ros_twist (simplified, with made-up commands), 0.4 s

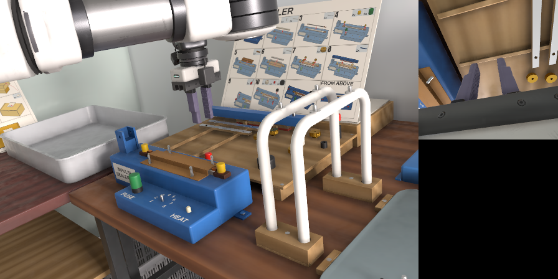R 770 101 81, -1 0 -100, 99 -13 -1, 29. Base. Camera 113 -473 328, 71 62 -33, 60 -78 -15

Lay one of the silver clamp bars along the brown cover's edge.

twist: {linear: {x: 0.193, y: 0.062, z: -0.020}, angular: {x: 0.00, y: 0.00, z: 0.00}}
gripper: {position: 0.029}
cmd_vel: {linear: {x: 0.000, y: 0.000}, angular: {z: 0.000}}
